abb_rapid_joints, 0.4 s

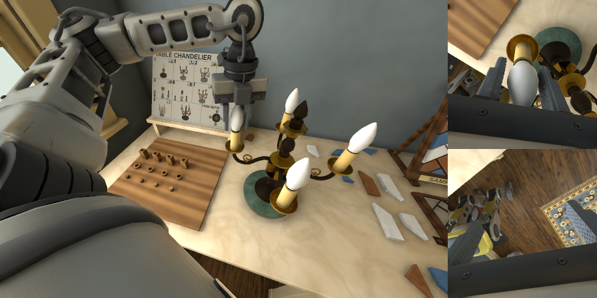R joints 24 116 14 110 129 -115 26, 250 -390 441, 0 0 -100, 0 -100 0, 110. L joints 111 54 -93 113 -74 98 106, 388 218 288, 0 1 -100, 72 -69 0, 42. Torso joints 473. Base. Head 36 44. Camera 106 49 510, 58 43 -69, 59 -80 0
T_ROB_R: MoveAbsJ [23.9,115.6,13.8,109.5,129.0,-115.0,26.2], vmax, fine, tool0;
T_ROB_R: g_MoveTo 110.0;
T_ROB_L: MoveAbsJ [110.7,54.5,-93.2,113.4,-73.8,97.9,105.8], vmax, fine, tool0;
T_ROB_L: g_MoveTo 41.8;
Set_torso [472.8];
Set_base [0.0,0.0,0.0];
Set_head [36.5,43.6];

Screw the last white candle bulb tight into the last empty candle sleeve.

T_ROB_L: MoveAbsJ [111.1,54.5,-93.7,113.5,-73.7,97.5,121.8], vmax, fine, tool0;
